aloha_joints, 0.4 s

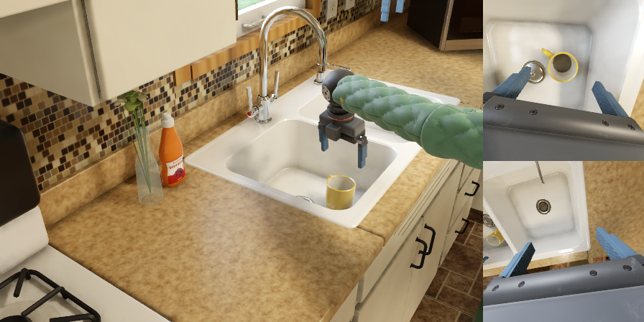R joints 101 26 -90 101 -80 93 -105, 739 32 1154, 0 0 -100, 0 -100 0, 110. L joints 64 78 -75 110 92 -77 -71, 652 500 900, -2 -20 -98, -98 18 -1, 110. Torso joints 692. Camera 185 1566 1582, 51 -68 -52, -81 -59 -2
[1.123, 1.362, -1.312, 1.915, 1.600, -1.347, -1.234, 1.00, 1.758, 0.450, -1.564, 1.756, -1.395, 1.623, -1.831, 1.00, 0.692]

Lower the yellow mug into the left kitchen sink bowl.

[1.172, 1.376, -1.253, 1.938, 1.648, -1.441, -1.217, 1.00, 1.758, 0.450, -1.564, 1.756, -1.396, 1.623, -1.831, 1.00, 0.692]
